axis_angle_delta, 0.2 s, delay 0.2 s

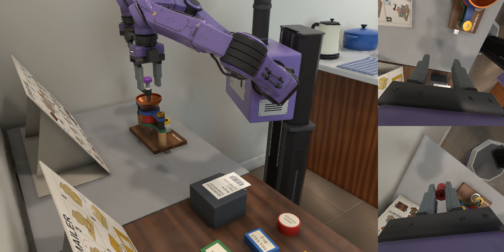R 510 -275 303, -7 -16 -98, -93 37 0, 22. L 471 178 295, 1 0 -100, -91 -41 -1, 49. Base. Camera 489 1142 613, -13 -89 -44, -99 16 -2

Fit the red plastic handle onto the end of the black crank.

right position: 0.1 10.8 0.8; rotation: 0.99 -0.06 0.11 0.2; gripper: 0.0
left position: 0.1 0.2 0.0; rotation: 0.90 0.43 0.02 0.3
base: 0.0 0.0 0.0
